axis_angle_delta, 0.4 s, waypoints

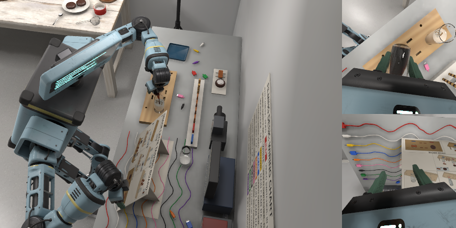R 390 -365 236, 13 2 -99, -25 97 -1, 72. L 396 291 131, -26 32 -91, 78 63 0, 46. Base. Camera 629 -853 1492, -7 59 -80, 99 15 2

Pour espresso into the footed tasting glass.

right position: 0.0 0.0 0.0; rotation: 0.90 0.43 -0.01 0.5
left position: 0.0 -0.1 0.0; rotation: -0.12 0.97 0.23 0.1; gripper: 3.9
base: 0.0 -0.1 0.0
